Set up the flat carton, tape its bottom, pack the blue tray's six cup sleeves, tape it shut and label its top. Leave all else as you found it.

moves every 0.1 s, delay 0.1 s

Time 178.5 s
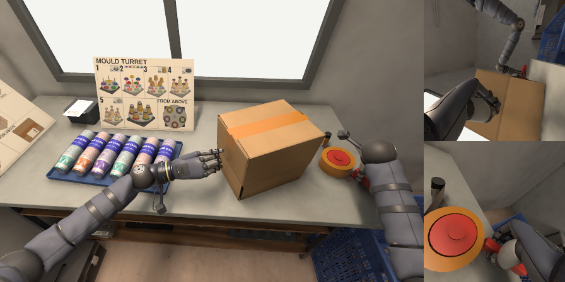C546 R628647344506600498591495542016t515530624i520562625m504561625r488560621l472559609e598622256 L503628343572539557434562541000t514457623i522450626m504451625r488449622l472410609e401621268 E504546

R489503493501517502500 Lt501499499
R492501496500512501500 Lm501500500
R496501497 Lt501496499i501500500
Rm500494498l502498499 Lt501496499
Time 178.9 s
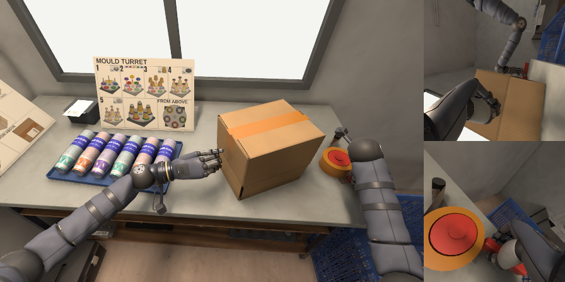C546 R623648341503600499598497518016t515530624i520562625m504561625r488560621l472559609e592625259 L503628343572539557434563541000t514461624i521451625m504450625r488449622l472410609e401621268 E504546

Lm500501500
hold
Rt500522492i500489496m500495498r500497499
Rt500507498i500496499m500498500r500499500l500499500
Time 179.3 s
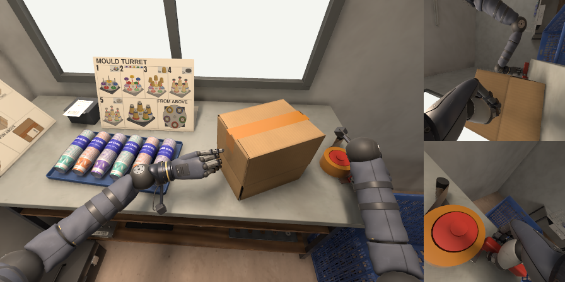C546 R623649341503600499599497517016t515531624i520563625m504561626r488560621l473558609e591625259 L503628343572539557434562541000t514460624i522452625m504451625r488449622l472410609e401621268 E504546

Rt500499500i500501500m500501500r500501500l500501500 Li500499500
Rt499498500i500502500m500502500r500502500l500503500
Rt499497500i500503500m500503500r500504500
Rt499496500i500503500m500504500r500505500l500505500
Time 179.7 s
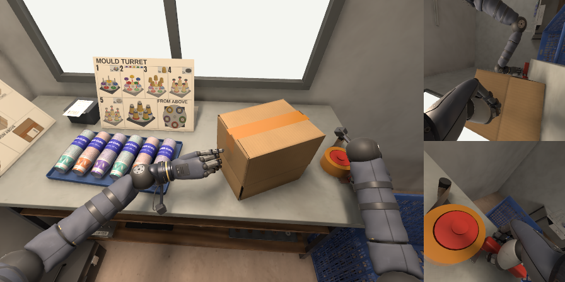C546 R623649341503600499599497517020t516529624i521565626m504563626r488561621l473559609e591625259 L503628343572539557434562541000t514461624i522452625m504451625r488449622l472410609e401621268 E504546

Rt500489500i500511500m500511500r500510500l500516500
Ri500509500r500511501l499515500
Rt500494500l500511500
Rl500504500
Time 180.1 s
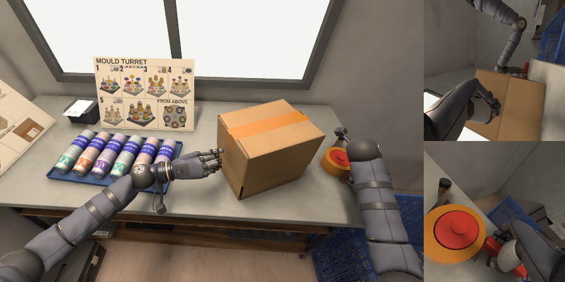C546 R623649341503600499599497517035t515522624i521572626m504571626r488569621l473571609e591625259 L503628343572539557434563541000t514461624i521452625m504451625r488449622l472410609e401621268 E504546

Lt501496498
Rr500501500
hold
R500499500
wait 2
R500499500
Lt501496499
R500498500 Li500498500
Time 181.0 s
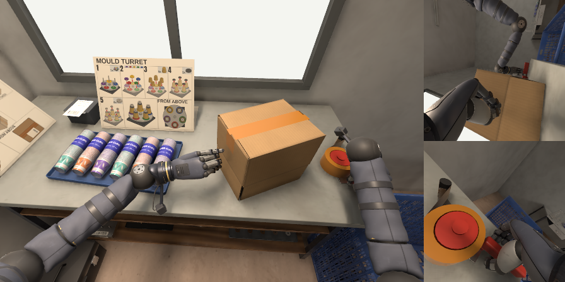C546 R623648341503600499599497517042t515518624i521576626m504575626r488576622l473577609e591625259 L503628343572539557434563541000t514461624i521452625m504451625r488449622l472410609e401621268 E504546

R500494500
R500490500
R500484500 Lt500497499
R500480500
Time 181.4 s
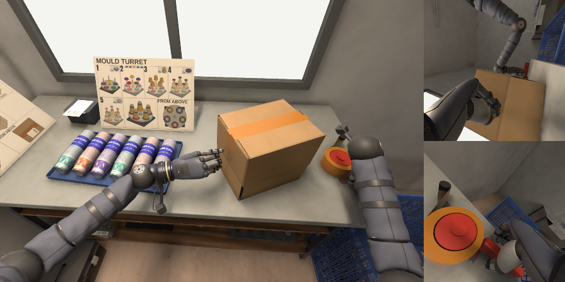C546 R623646341503600499599497517042t515518624i521576626m504575626r488576622l473577609e592624260 L503628343572539557434563541000t514461624i521452625m504451625r488449622l472410609e401621268 E504546

R500479500
R500483500500501500500
R500490500
R500496500500500500500
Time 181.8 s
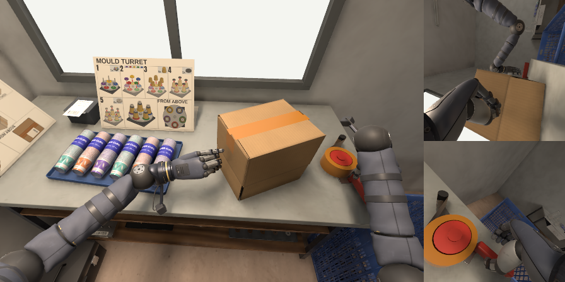C546 R623638341503600499599497516042t515518624i521576626m504575626r488576622l473577609e593622263 L503628343572539557434563541000t514461624i521452625m504451625r488449622l472410609e401621268 E504546

hold
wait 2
Lt501496499
R500500499
R500499498
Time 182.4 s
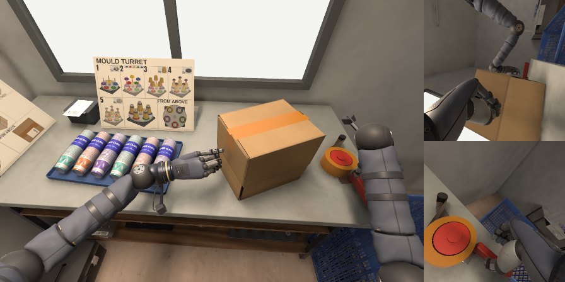C546 R623637341503600499599497516042t515518624i521576626m504575626r488576622l473577609e593622263 L503628343572539557434563541000t514461624i521452625m504451625r488449622l472410609e401621268 E504546

hold
hold
hold
R497489503502498503500
R492478507506496506500
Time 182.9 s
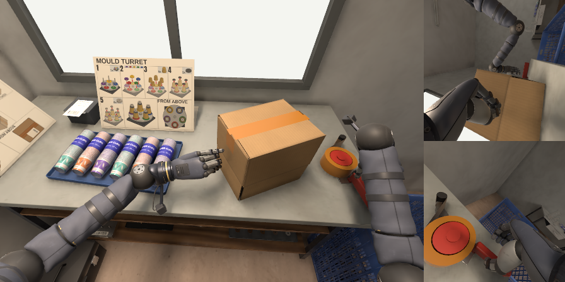C546 R623636340503600499599497516042t515518624i521576626m504575626r488576622l473577609e593622263 L503628343572539557434563541000t514461624i521452625m504451625r488449622l472410609e401621268 E504546

R485480513511493510500
R479489518515489515500e493504500
R476494520516487517500
R476494521517488518500 L500500500
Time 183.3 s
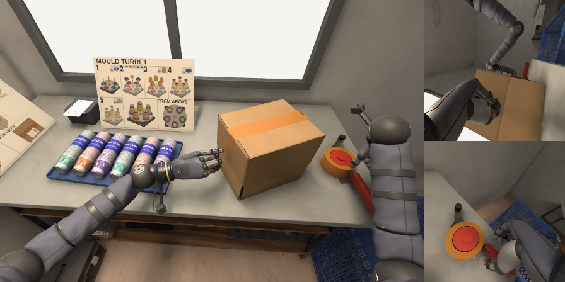C546 R616629346487598514596509527042t515518624i521576626m504575626r488576622l473578609e591622264 L503628343572539557434563541000t514461624i521452625m504451625r488449622l472410609e401621268 E504546

R476495522517488518500
R477495521517488517500
R477496521517488517500 Lt501497499
R478497522517488517500
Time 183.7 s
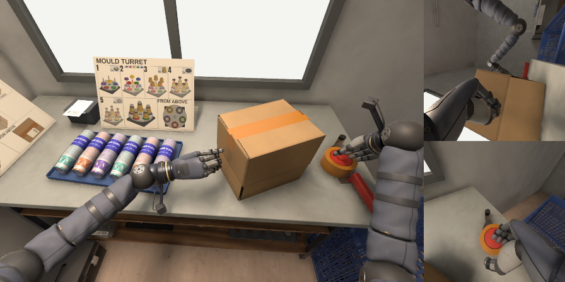C546 R604626357458585532584523549042t515518624i521576626m504575626r488576622l473578609e585625264 L503628343572539557434563541000t514461624i521452625m504451625r488449622l472410609e401621268 E504546

R480500524517488518500
R483503526517488518500
R485505526517488517500
R485506526517488517500
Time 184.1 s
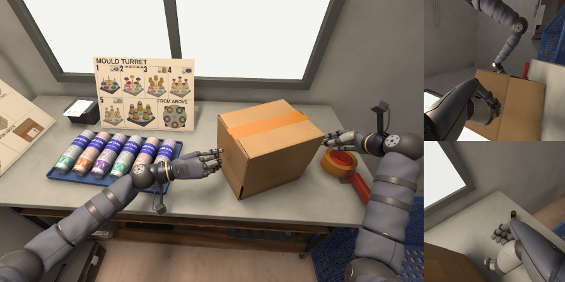C546 R594625368431560541566528570042t515518624i521576626m504575626r488576622l473578609e580627266 L503628343572539557434562541000t514461624i521452625m504451625r488449622l472410609e401621268 E504546

R483506525516488517500
R481506522515490515500e500494510
R479504511509494509500e500500499
R481502498503498503500e498506491
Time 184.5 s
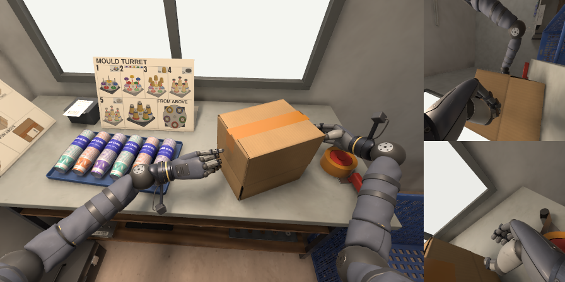C546 R586626378412530538545523586042t515518624i521576626m504575626r488576622l473578609e577624271 L503628343572539557434562541000t514461624i521452625m504451625r488449622l472410609e401621268 E504546

R487500495e497506491
R495500497
hold
hold
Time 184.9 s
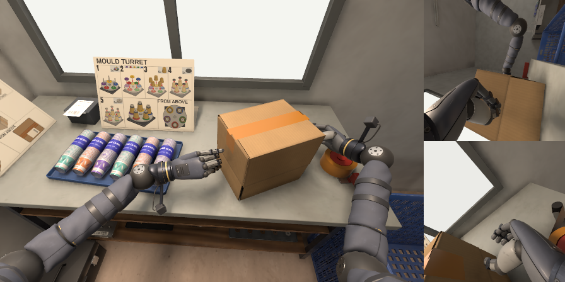C546 R580626378411526537543521588042t515518624i521576626m504575626r488576622l473578609e577626269 L503628343572539557434563541000t514461624i521452625m504451625r488449622l472410609e401621268 E504546

Li501495501
Lt500503500i501490503m500493501r499496500l500502500
R500500500 Lt500515500i502480502m499482501r499484501l501508501
Lt500523501i501476501m500479501r499473502l500509501
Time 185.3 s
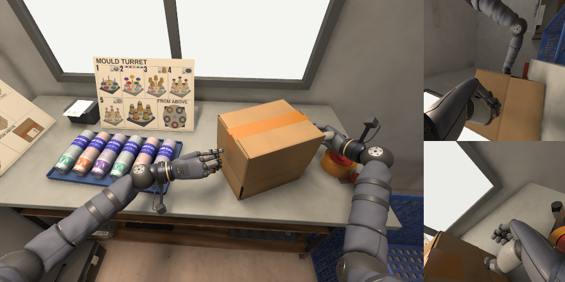C546 R580627378411527537543521588042t515518624i521576626m504575626r488576622l473578609e577626269 L503628343572539557434563541000t514461624i522449626m504449625r488448622l472411609e401621268 E504546

Lt501520500i499480498m500480499r499481500l500504500
Lt501511500m500488499r500490499
Lr501497498l500502499
Lt500501500
